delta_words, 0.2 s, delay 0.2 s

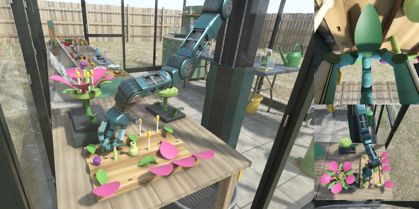R -178 442 597, -40 88 -27, 9 -25 -96, 6, tips 0 -16 151, 15 9 151, 0 0 149. Base. Camera 509, 2 41 91, 100 -4 0

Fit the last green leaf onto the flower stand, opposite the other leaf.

R up 23 close 6t500509496i488492494m508495495 B500500500
